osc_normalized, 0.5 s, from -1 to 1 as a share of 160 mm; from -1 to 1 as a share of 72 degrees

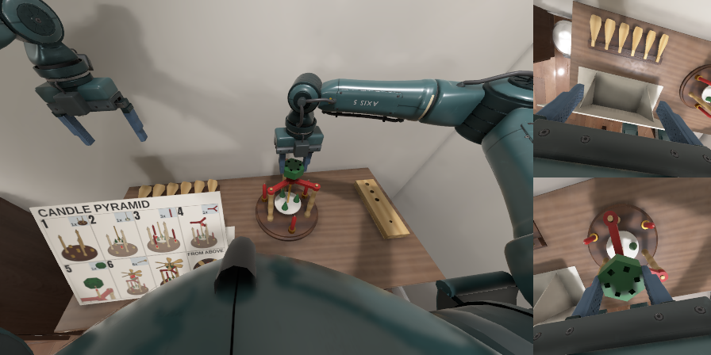R 459 -130 245, 0 1 -100, -2 -100 -1, 55. L 497 301 359, -1 0 -100, 0 -100 0, 110. Base. Head -7 48. Camera 107 -10 605, 66 -8 -74, -12 -99 0

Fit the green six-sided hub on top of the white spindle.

[0.000, 0.000, 0.000, 0.000, 0.000, 0.000, -0.27, 0.000, 0.000, 0.000, 0.000, 0.000, 0.000, -1.00, 0.000, 0.000, 0.000, 0.000, 0.000]
